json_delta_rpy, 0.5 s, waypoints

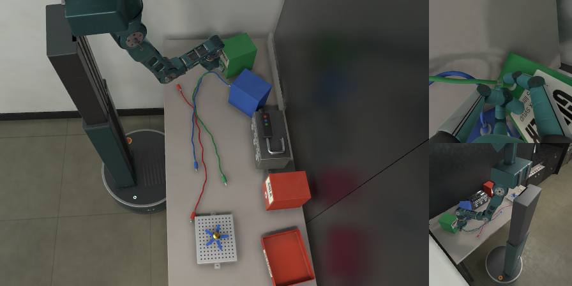R 467 207 910, 42 24 -87, 89 9 45, 24, tips 0 29 106, 13 7 149, -15 9 150. Base. Camera 134 -848 2377, 14 40 -91, 98 -20 7

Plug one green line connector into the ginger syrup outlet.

{"arm": {"position": {"x": 5.6, "y": 2.0, "z": 1.1}, "rotation": {"roll": 0.2, "pitch": -0.4, "yaw": 0.0}, "grip": 0.06, "thumb": {"thumb_x": 0.0, "thumb_y": -0.1, "thumb_z": 0.1}, "index": {"index_x": -15.8, "index_y": -9.3, "index_z": -9.8}, "middle": {"middle_x": 16.7, "middle_y": -9.8, "middle_z": -10.3}}, "base": {"forward": 0.2, "left": 0.0, "turn_left": 0.0}}
